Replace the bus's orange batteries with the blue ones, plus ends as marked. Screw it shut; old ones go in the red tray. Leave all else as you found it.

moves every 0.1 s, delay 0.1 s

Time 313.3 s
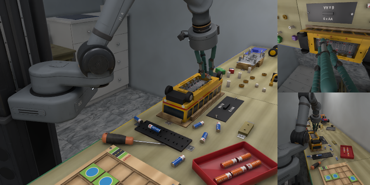C525 R569578465527593526505526403021e498486430

R489503439500527509500
R490504439500526509500
R489505439500525508500
R490506439499525508500
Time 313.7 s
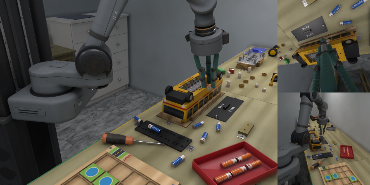C525 R564579435522596516459524412021e495484418

R490507439499525508500
R490508440499525507500
R490509439499526507500
R490510440499526507500
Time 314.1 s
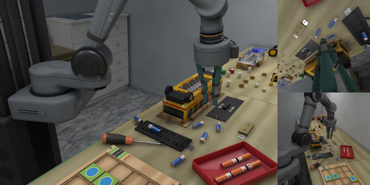C525 R560582412517598510430519431021e495484411

R490512441499526506500
R490516442499527506500
R491520443499528507500
R492526449498527507500
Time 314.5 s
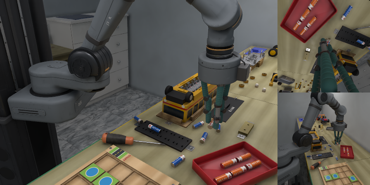C525 R555587387510599505408511463021e499488401

R493531457498525506500
R495532470498521504500
R497532481498515503500
R499526492498508501500
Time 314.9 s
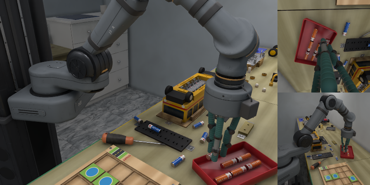C525 R552600368501600502400501500021e507496390

R500518498499503500500
R500510501
R500505501500500500510
R500502500500500500507
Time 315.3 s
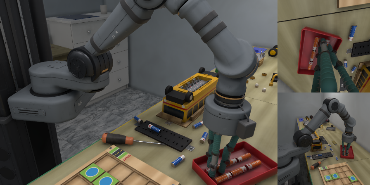C525 R552608365500600500400500508021e511500388

hold
hold
hold
hold
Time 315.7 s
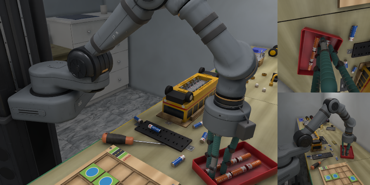C525 R552609365500600500400500508029e511500388

hold
R500496501
R500492502
R501484506500502500500
R502476513500505500503
